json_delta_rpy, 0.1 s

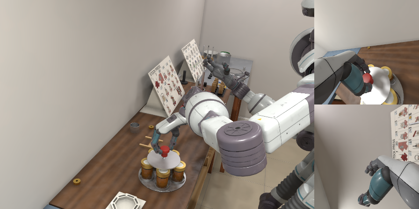R 497 -283 388, 24 66 71, 94 -35 1, 80, tips 21 7 153, 33 108 155, 9 108 155. L 583 280 151, -1 0 -100, -74 -67 1, 32, tips 21 -31 153, 34 -82 154, 9 -84 154. Base. Camera 307 1305 862, 27 -86 -43, -94 -33 7

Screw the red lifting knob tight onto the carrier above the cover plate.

{"right": {"grip": 0.67}, "left": {"position": {"x": 0.0, "y": 0.0, "z": -1.8}, "grip": 0.14}}
